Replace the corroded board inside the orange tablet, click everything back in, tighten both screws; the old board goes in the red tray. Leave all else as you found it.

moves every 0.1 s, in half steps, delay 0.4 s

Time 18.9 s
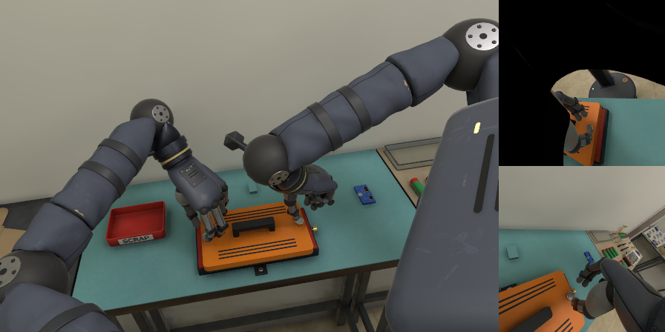C540 R518632373500600500576500565028t515525625i523568625m506569626r490540566l478539560e573556370 L471633365501600500430500571028t515474624i523432625m506431626r490460566l478461560e425597314

L500500500
hold
hold
R502508500 L502508500
R502518500500500502500 L502518500e500496498
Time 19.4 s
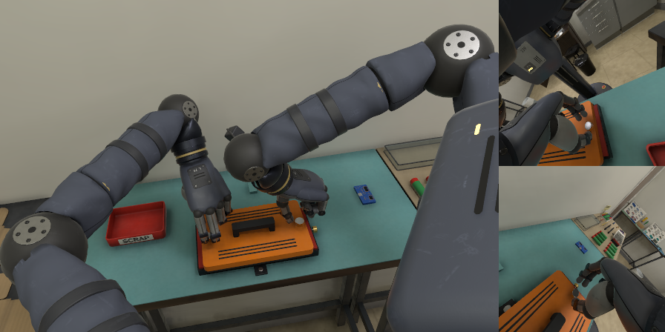C540 R517635373500600500590500543028t515525625i523568625m506569626r490540566l478539560e566557368 L471635366500600500460500592028t515474624i523432625m506431626r490460566l478461560e432588320

R500522500 L502522500e502492501
R500522500 L502520500e500496498
R500518498 L501516498
R501514498 L500514500
hold
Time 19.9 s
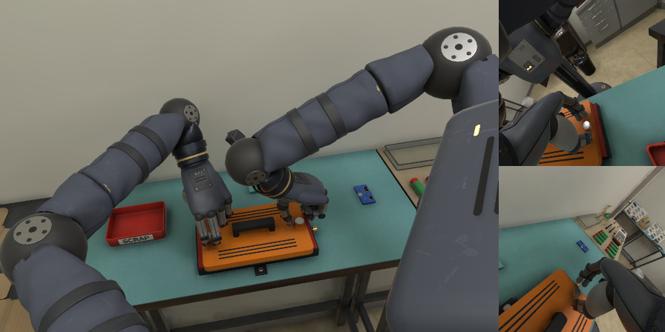C540 R517637373500600500590500543028t515525625i523568625m506569626r490540566l478539560e566558369 L471637366500600500460500592028t515474624i523432625m506431626r490460566l478461560e432588320

R500514502 L499514502
Rt498499500
Li501500501
Lt501498500
R500506502t498498501 L499506502m501498500
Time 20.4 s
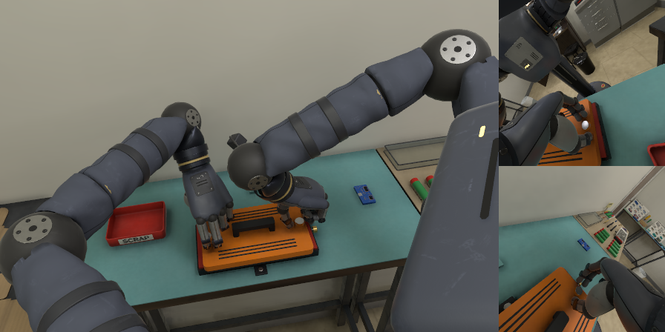C540 R517639372498600501590501543027t516526624i523568625m506569626r490540566l478539560e566559369 L471639366500600501460499592028t515476624i523432625m506432625r490460566l478461560e432587320

R500496502t497498501 L499500502
L499498502t500498500
R500496500500500498500 L498498500m500501500
Rt501501500 Lt500501500
hold
Rt501506500i500498501m500496500 Lt500497500i499505500m499503500
Rt501507500i500497501m500494500 Lt500495500i499507499m499505500
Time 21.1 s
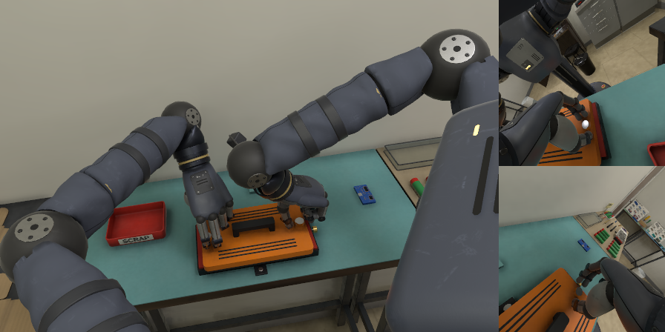C540 R517638373499600500590501543029t514524625i523568625m506569626r490540566l478539560e566559369 L471639366500600500460500592028t515474624i524431626m507431625r490460566l478461560e432588320

R500500500500498500500t501507499i500495500 L500500500500498500500i500507499m500505500
R500500500500496500500t500506500i500493500m500494500 Lt500496500i500506500m500505500
Rt500505500i500494500m500494500 L500500500500498500500t500496500i500504500m500505500
R500500500500498500500t500499500i500494500m500494500 L500500500500498500500t499496500i500505500m500505500
R500500500500498500500i500493499m500499499 L500500500500496500500t499495500i500500499m500505500
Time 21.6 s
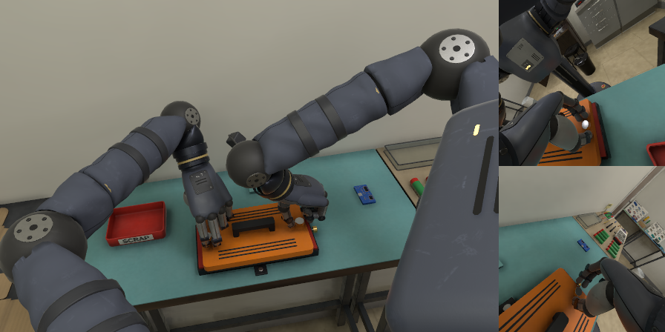C540 R517638373500600500590500543022t515529625i523567626m506565626r490540566l478539560e566559369 L471638366500600500460500592022t515472624i524436626m506434625r490460566l478461560e432587320

R500502500500494500500i500493499 L500500500500494500500t500499500i500502500m500501500
R500502500500488500500t500506499i500498499m500496499 L500500500500488500500t501492497i499505498m500503498r500500499l501500499
R500500498500456500500t501513497i499496498m500493498r500500498l501500498 L500502500500456500500t501486495i498509497m500506496r500500497l501500497e478496476
R500500498500418500500t501517495i498494497m500491497r500500497 L500502500500418500500t501486495
R500500500500396500500i498493497r500500497l501500497e552478504 L500500500500398500500t502485495i498509497m499506497r500500497l501500497e444498435
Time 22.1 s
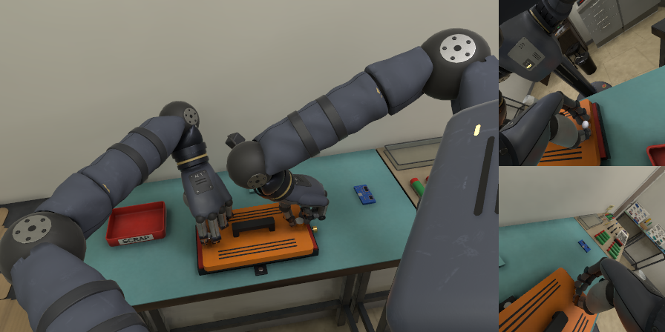C540 R517638373500600500589500545012t515531625i524558626m506559626r490540566l478539560e566559369 L471638366500600500458500591011t515467625i524441626m506441626r490460566l478461560e432587320

R500500500500392500500t500516494i498492497m499491496r500500497 L500500500500392500500t503484494i498509497m499507497r500500497l501500498
R500500500500394500500t500518494i498491497r500500497l501500497 L500500500502392500500t504482494i498510497m499508497r500500497l501500498e443494415
R500500500500394500500t500520493i498490496m499490495r500500497e592498513 L502500500501392498500t504481493r500500497l500500498
R502500500500392502500r500500497l500500498 L502500500500392498500i498511496r500500497l500500498
R502500500500394502500m500490495r500501497l500500498e610518511 L500500502500394498500l500500498e469476423
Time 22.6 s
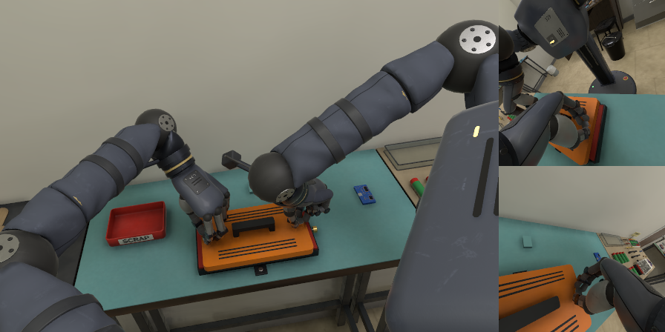C540 R517638373500600500554500584008t516534624i523557625m506558626r490540563l479539557e573556370 L471638366500600500418500557009t514466624i524442625m506442624r490460563l479461557e424587312

R502500500500404500500l500501498 L502502501500404500500e483460436
R502500501500414500500 L502500501502414500500t505481493i497510496r500499498l500499498
R500502502500422500500t499518493m501489494r500501498l500501499 L500500502501420498500e502450467
R500502502500428500500t498513495i499493497m501491495l500501499e548506493 L500502502500426498500
R502502501498432500500t497508498i500497499m500494497r499502499 L502502501500432500500r499498499l500499499e513454495
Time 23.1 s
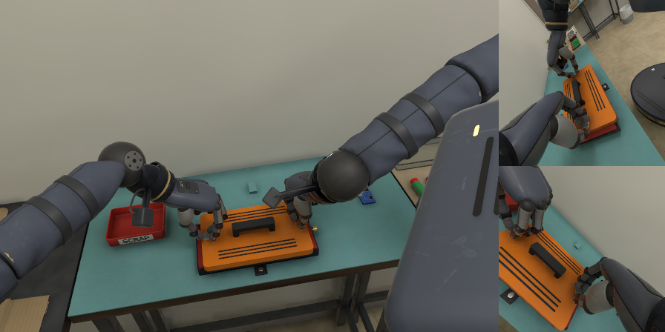C540 R517638373500600500460500592007t516535624i523556625m505557626r490540559l479539554e597557373 L471638366500600500407500463007t514465624i525443625m505443624r490460559l479461553e412583290

R502502501498434500500t498505498i500499500r500501502l500500501 L502502500498434500500e508486506
R500502502500434502500r500500503l500500503e527538510 L502502501498434500500e499514515
R500502502500434502500t499506498m500494497r500499503l501499503e525564521 L502502501500432500500e498528525
R500502502500434500500t499507498r500499502 L500502502500432502500e504526536
R501502504500430500500 L501502504498428500500
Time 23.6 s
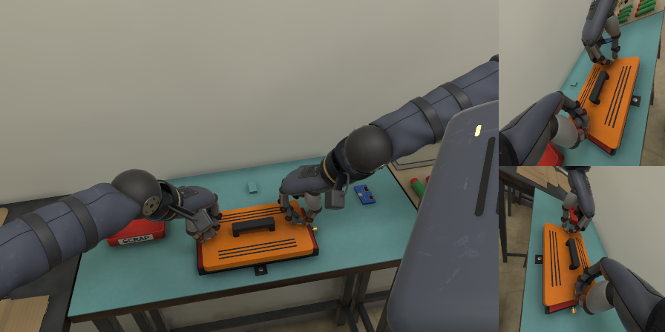C540 R517638372501600500409501542007t515534624i524556625m506558626r490542557l478541552e613560372 L471638366501600500455501411007t514465624i524443625m505443624r490459556l479459551e413571282

R501502504500422500500r500500501l500500501 L501502504498422500500
R501502504500416500500 L501502504498416500500
R500502502502406500500e446550525 L501502504498406500500t507482493r500499500l500499500e552474582
R500502502502396500500 L501502504498396500500e569468591
R500502502500390500500 L501502504499392502500e574470587
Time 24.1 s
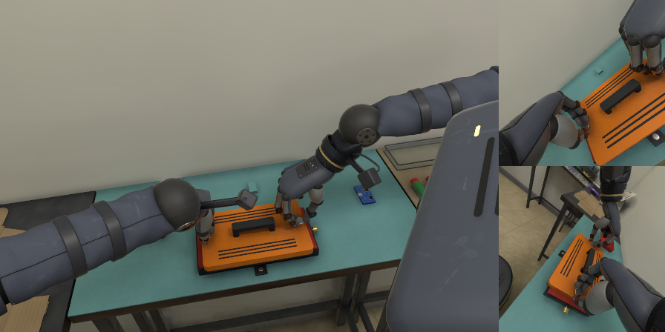C540 R517638372501600500402501482008t515533624i524556625m506557625r490541560l479540555e618574377 L471638365501600500515500401007t514465624i524443625m505443625r490458556l478459551e414575288

R499504502500390498500 L501502504499392502500
R499504502501390498500e397510506 L500504502497392503500t506487496i498509497m501505498e576478568
R499504502501396498500 L500504502496396501500t505493499i498506498m501503499r500500501l501501501e578460551
R499502502501418498500 L500502502498416500500t504496499i498505498m501502499r500501502l501501502
R499502502501444498500 L499502504498442500500r500501503l501502503e538488522
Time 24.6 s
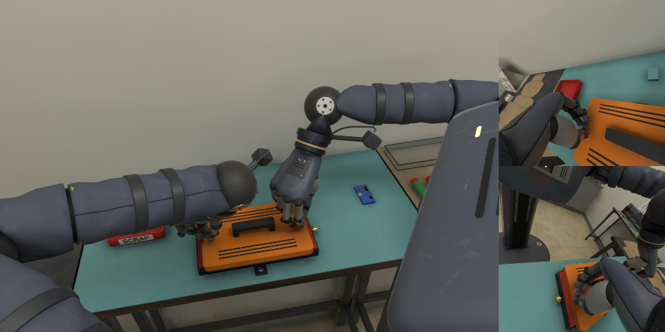C540 R517638372499600500451500413008t515534624i524556625m506557625r490541561l479540555e603587383 L471638365502600501585499448006t514464623i524443625m505443625r490457556l478458551e428568308

R498504500501470498500 L500504502498472500500
Lm500502499r500501503l500501502
L500504502498498500500
Rt497507498 Ll500500501
hold
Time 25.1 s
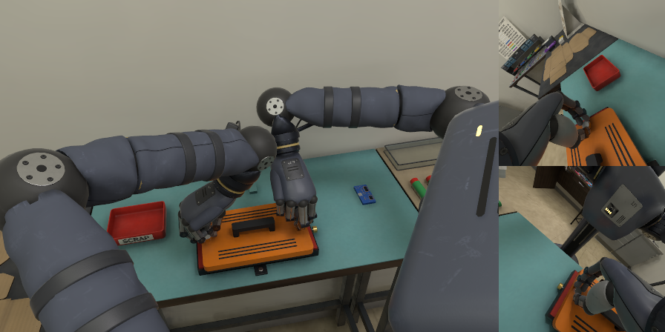C540 R517638373499600500528500404008t516534624i524557625m506557625r490541561l479540555e583589383 L471638366501600501597499526008t515465624i524442625m506442625r490458558l479459553e443562320

Rt498505499m500497499 Lt502496499i499503499m500501499
Rt500501500i500499500m500499500 L500504502498502500500t501499500i500501500m500501500
R499502502502504500500t500499500i500501500m500501500 L500502502498504500500t500501500i500499500m500499500
R499502502502508500500t500498500i500503500m500503500 L500502502500508500500t500502500i500498500m500498500
R499504502501518498500t500497500i500504500m500504500 L500504502500518500500t500504500i500497500m500496500
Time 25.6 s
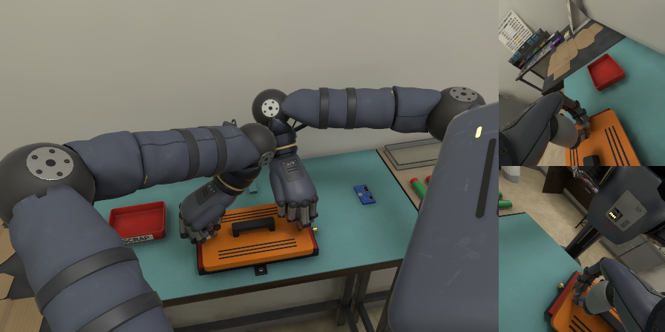C540 R517638372499600499532500405008t515534624i524556625m506557625r490541561l479540555e582589383 L471638366500600501595499530008t515465624i524442625m506442625r490459561l478460555e444562320

R500502500501554498500t500495500i500506500m500505500e542496504 L500502502498554500500t500505500i500495500m500494500
R500500500502588500500i500507500m500506500r500500502l500500502 L500500500498590500500t500505500i500494500m500494500r500500502l500500502
R502498500500606500500e595490500 L501498498500606500500t500502501i500496500r500501503e452486446
R502500500500608500500t499500500r500500502 L501500498500606500500r500501503
R500498500500608500500i499500500r500500502l500500502e600480487 L500498498500606500500m500500501r500500502l500500502
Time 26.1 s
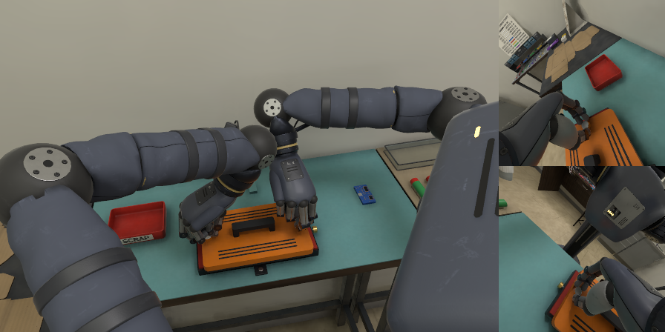C540 R517638373499600500526500403013t516531624i524560625m506560625r490541561l479540555e583589383 L471638366500600501597500523013t515468624i524440625m506440625r490459561l478460555e443561319

R500498500500608502500i500499500e590470481 L498498500502606500500r500500502
R500498500500604502500e576456476 L498500500502602500500
R500498498500596502500r500499501l501499501e553434471 L500500498502596500500l501500501
R500498498499584502500 L500498500502584500500
R500498498499572502500r500499501e514428472 L498498500502570500500e469522448
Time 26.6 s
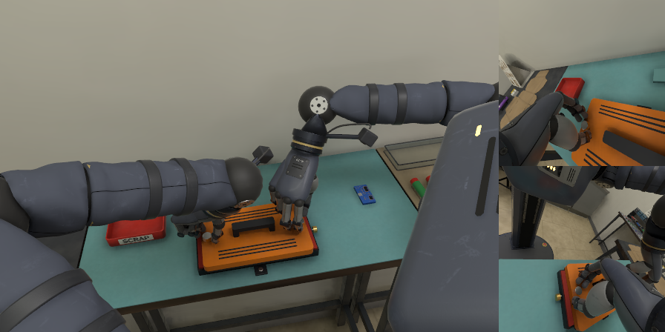C540 R517638373501600501440501420023t515528624i524566625m506566625r490541564l478540558e605586382 L471638366500600499578499437023t515472625i524434625m506434625r490460564l478460557e430560306

R502500500500564502500 L497500503500564498500l500501501
R502500500500562500500 L498500500500562498500
R500500498500562498500e482454486 L498500500500562500500
R500500498500562498500e481480496 L498500500502560500500
R500500500500564500500 L500500502502562500500
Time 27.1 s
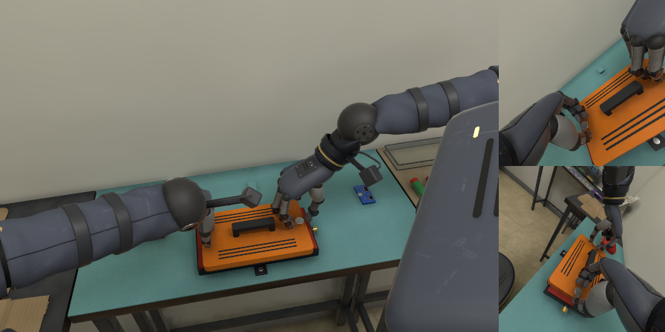C540 R517638373500600500401500490022t515528624i524565625m506566625r490540565l479539560e618571375 L471638366500600500507500400023t515472625i524434626m506434626r490460566l479460559e416567287

R500500502500568502500 L500500502500566500500
R498498500500570502500 L498500500500570500500
R498500500500572500500e438478500 L498502499500574500500
R498502500500584498500 L500502498500584500500
R498500500500596498500e400472493 L500500500500596500500
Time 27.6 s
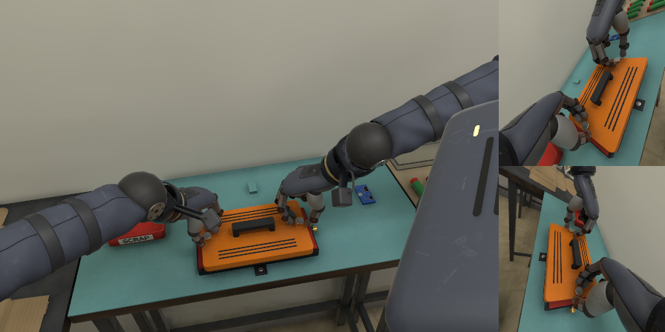C540 R517638373501600500411501545022t515528624i524565625m506566625r490540566l479539560e613560372 L471638366500600500452500412023t515472625i524434626m506434626r490460566l478461560e413572282

R500500500500604500500 L500500502500604500500
R500500500500608500500e393484484 L500500502500606500500e536520582
R500502500498608499500 L502502500500608500500
R500500500498608499500e410504484 L502500500500610500500e553506584
R502502500500608498500 L502500500500608502500
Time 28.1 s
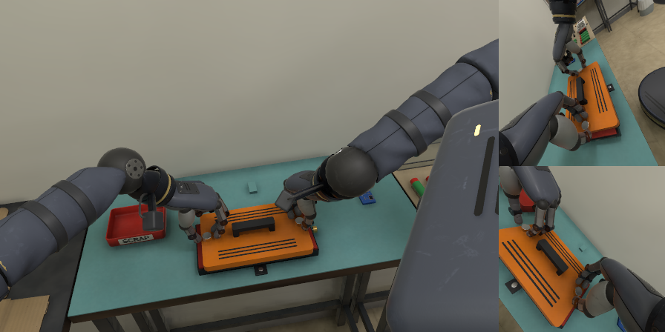C540 R517638373500600500464500593022t515528624i524565625m506566625r490540566l479539560e596555372 L471638366500600500406500467023t515472625i524434626m506434626r490460566l478461560e413583290

R502500500500608498500 L500500500501606504500e560496572
R500500498498588500500 L500502500501590504500
R500500498498564500500 L500500502500566502500
R500500498500536500500 L500500500499536502500
hold
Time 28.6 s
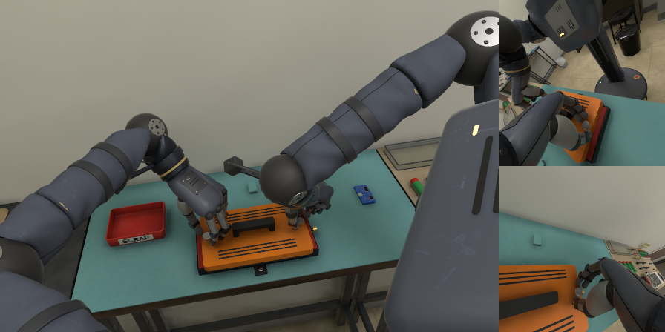C540 R517638373499600500558500581022t515528624i524565625m506566625r490540566l479539560e572554368 L471638366501600501421501561023t515472625i524434626m506434626r490460566l478461560e424587312

L498498499500502502500
L500498500
hold
hold
Rt500505500i500495500m500495500 Lt500493500i500505500m500506500
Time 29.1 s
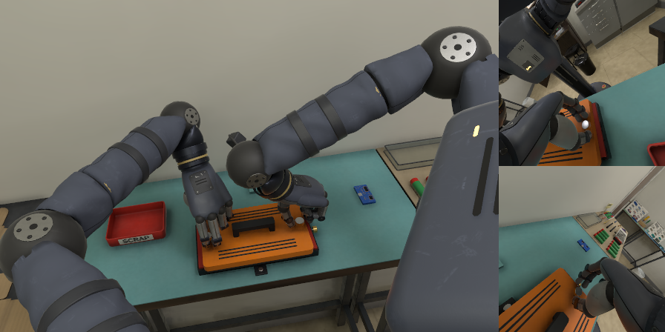C540 R517638373499600500590500543022t515528624i524565625m506566625r490540566l479539560e565558368 L471638366501600500460501592023t515472625i524434626m506434626r490460566l478461560e432587320

R500500500500498500500 L500500500500498500500
Rt500505500i500495500m500495500 L500500500500496500500t500493500i500506500m500506500
R500500500500496500500t500505500i500495500m500495500 L500500500500496500500t500498500i500506500m500506500
R500500500500494500500t500499500i500495500m500495500 L500500500500494500500t500499499i500506500m500506500
R502500500500484500500t500499500i500495500m501500500 L500502500500484500500t501492497i499503498m500503498l501500499e491494490
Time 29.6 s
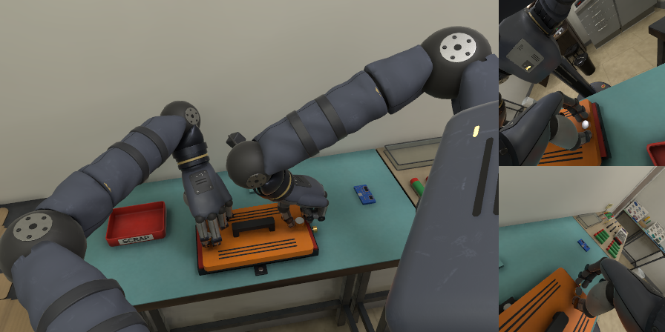C540 R517638373499600500590500543020t515529624i524564625m506565625r490540566l479539560e565558368 L471638366500600500460500592020t515470625i524435626m506436626r490460566l478461560e432587320

R500500500500450500500t500506498i499498499m500499499e518482498 L500502500500450500500t502485496i499504498m500504497r500500497l501500498
R498500500500414500500t501513496i499497498m500497498r500500498l500501498 L498500500500414500500t502481494i498506497m500505496l501500497
R500500498500396500500t501514496m500495498r500500497l501500497 L500500498500396500500t502483495r500500497e444502435
R502498500500394500500t501514496i499496498r500500497l501500497 L501500498500392500500m499507497r500500497l501500497
R502498500500394500500t500514496i499495498m500493497r500500497l501500497e580488510 L501500498500392500500r500500497e445492416
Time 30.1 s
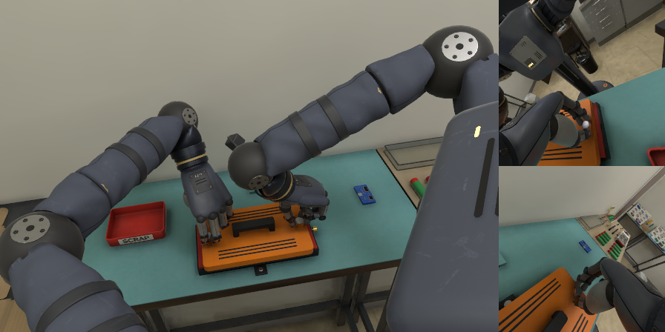C540 R517638373500600500587500549012t515531625i525557626m506559626r490540566l479539560e566557368 L471638366500600500454500589010t515467625i524441626m506442626r490460566l479461560e431586319

R502498501500392500500t500515495i498494498r500500497 L502500500500392498500t504484495r500500497l500500498
R502498501500392502500r500500497l500500498e604508514 L502500500501392498500r500500497l500500498e461482415
R502500501500396502500r500500497l500500498 L502500500501394498500
R502500501500404502500t499514495l500500498 L502500500501404498500r500499498l500499498e482462434
R500500502500414502500 L502500501500416498500
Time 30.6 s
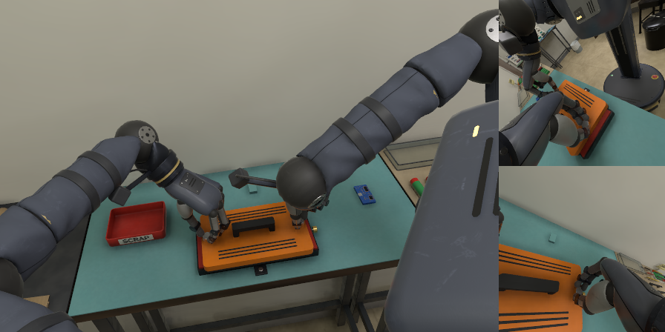C540 R517638373500600499516501599009t516534624i524557625m507559625r490540562l479539556e581553370 L471638366499600500402499519009t514465625i524441625m506442625r490460561l480461555e418586302

R500498502500422502500r499501498l500501498e567520496 L502500501500422500500e506444472
R500500502500428500500e547502491 L502500501500426500500m500505498r499499499l500499499
R500500502500432500500 L502500501500432500500e511462493
R500500502498434500500m499492497r500502499l500501499 L502500501500434500500e506494507
R501498504500436502500e529538512 L502502501500434500500m500505497r500499499l500499499e499518513
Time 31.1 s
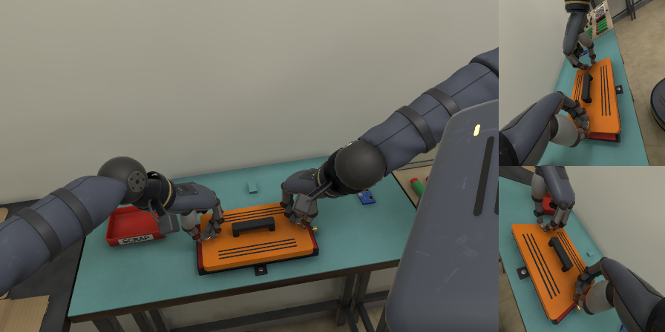C540 R517638372501600500431500573009t516535624i523558625m507559625r491540558l479539553e606558373 L471638366500600500425500434009t514465625i524441625m506443625r491460558l479460552e412578284

R499498504500436502500e528566522 L503500503500434502500e500520527
R501500504500436502500 L503500503500436502500
R501500504500430500500 L501500504500430500500
R501500504500422500500 L501500504498422500500e533474560
R499500504500416500500 L501500504499416502500
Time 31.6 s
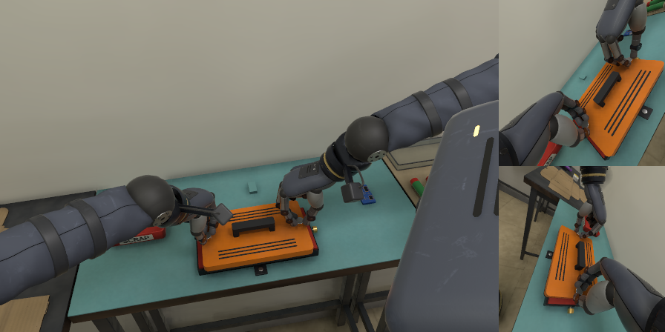C540 R517638372501600500402501518009t515534624i523557625m506559625r490542556l478541551e616562373 L471638365501600500478500402009t514465625i524441625m506442625r490459557l478459551e413572282

R499500502500406500500t498515496l500501500 L501500504499406502500e557470583
R499500502500396500500e426540524 L499500504499396502500
R499500502500392500500 L499500504499392502500
R499502502500390498500e402520513 L499500504499390502500e568494578
R498502500501390498500t496514495i499494498m500493496 L499502502498390500500e567494566
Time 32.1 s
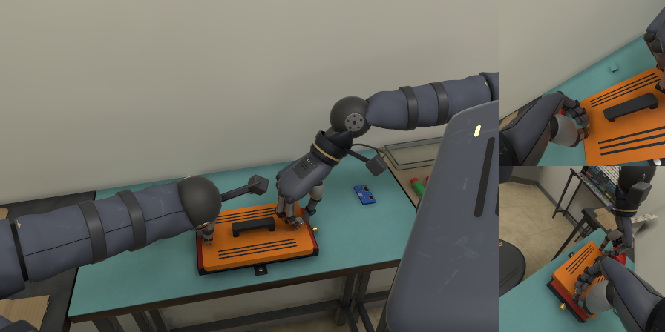C540 R517638373500600500411500454008t516534624i523557625m506558625r490542556l478541551e615580379 L471638365501600500544500410009t513465625i524441625m506441625r490458556l478458551e419569295

R498502500501396498500 L499500502498398500500t506484494m500507497r500499500e568480552
R498502500501418498500 L499500502499418502500e560472535
R498500499500442498500 L499500502499444502500e542480523
R498500499501470498500 L499500502498470500500
hold
